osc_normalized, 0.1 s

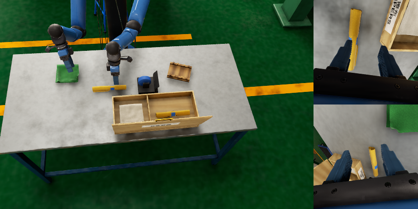R 540 -324 1009, 51 18 -84, -86 4 -51, 60. L 633 -71 981, 22 -1 -98, 97 -7 22, 54. Base. Camera 1534 -88 2312, -46 15 -88, 18 98 8

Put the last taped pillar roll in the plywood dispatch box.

[0.000, 0.000, 0.000, 0.000, 0.000, 0.000, -0.28, -0.022, -0.047, -0.062, 0.003, 0.042, -0.001, -0.14, 0.000, 0.000, 0.000]
